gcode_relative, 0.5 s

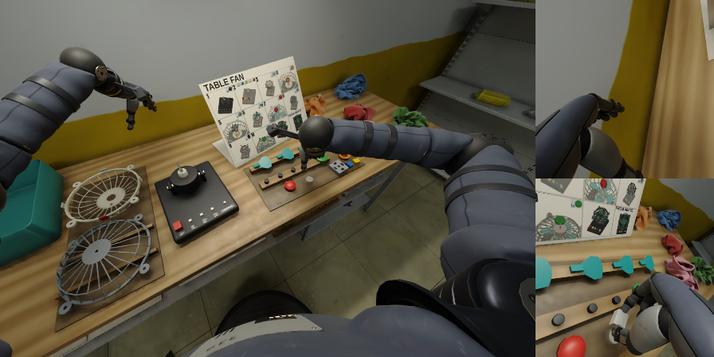R 505 -223 84, -1 0 -100, 85 -52 0, 9, tips 15 30 124, 15 63 125, 7 45 63, -10 42 56, -22 42 51. L 751 288 176, 14 31 -94, -91 41 0, 96, tips 15 12 123, 21 -106 124, 4 -106 125, -13 -107 122, -28 -104 102. Camera 125 -16 510, 62 -13 -77, -21 -98 0

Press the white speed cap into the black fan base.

T1 G91 G1 X-14.8 Y133.8 Z8.3 A0.2 B-0.2 C30.7 S0.0
T2 G91 G1 X0.0 Y-0.1 Z0.0
